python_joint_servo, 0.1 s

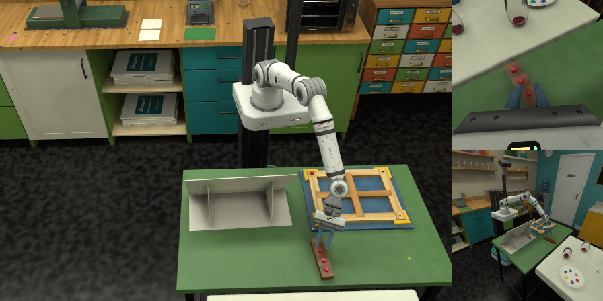R joints -8 62 74 -67 28 -82, 829 9 74, 53 -36 -76, -56 -83 0, 27. Torso joints 610. Base. Camera 1662 -517 1470, -70 14 -70, 20 98 -1
arm.servo_j([-0.138, 1.083, 1.288, -1.163, 0.492, -1.425])
arm.gripper.move(0.027)
torso.move(0.610)
base.move(0.000, 0.000, 0.000)

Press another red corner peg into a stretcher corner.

arm.servo_j([-0.136, 1.113, 1.273, -1.162, 0.481, -1.419])
base.move(0.000, 0.000, 0.001)
